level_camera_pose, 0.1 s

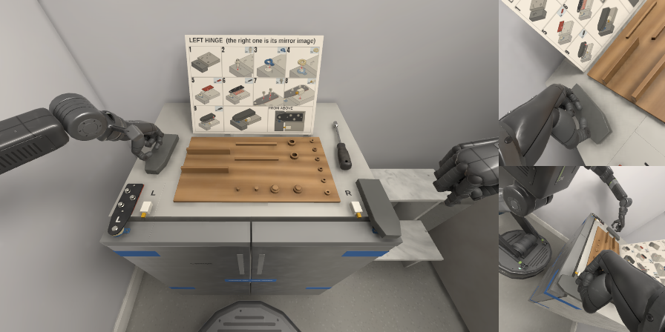R 363 314 189, 0 100 0, -100 0 3, 0, tips 21 44 80, 17 48 124, 6 43 75, -10 40 66, -22 39 59. L -286 431 423, -1 100 0, -33 -1 -94, 7, tips 17 -31 106, 18 -63 108, 6 -43 74, -10 -40 66, -21 -39 60. Base. Head 0 43. Camera 467, 0 76 65, 100 0 0
R591579297500600500400500503000t500500500i500500500m500500500r500500500l500500500 L429608356499600500467499406007t500500500i500500500m500500500r500500500l500500500 B500500500 E500500

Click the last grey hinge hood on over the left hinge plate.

Ri500501500 L429606358498600501443500418007t501500499i499500500r500500499
